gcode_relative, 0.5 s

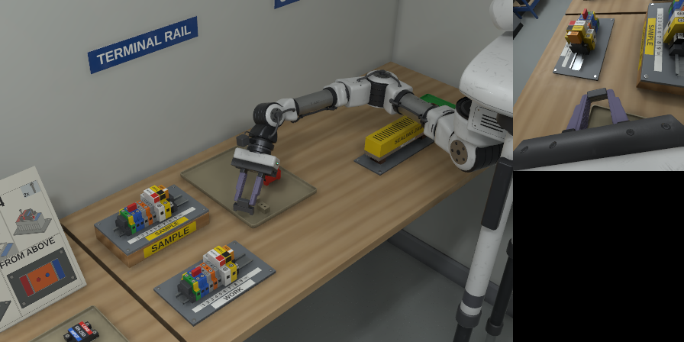R 666 364 945, -20 66 -72, 96 28 -1, 31. Base. Camera -218 1382 1975, 52 -63 -57, -77 -64 0

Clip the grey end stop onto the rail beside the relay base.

G91 G1 X-63.3 Y86.4 Z-10.0 A0.0 B0.2 C-18.8 S0.0
